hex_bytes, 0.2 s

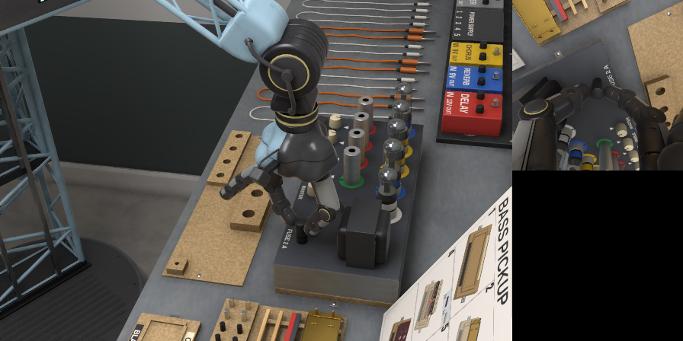R 18 771 917, 0 100 0, -76 0 65, 17, tips 0 -22 176, 30 125 157, 0 19 178, -30 125 157. Camera 867, -4 59 80, 100 7 0

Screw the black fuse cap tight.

8038087FD7FA800B92FF88008637DB80079E8528007567B78007A784F
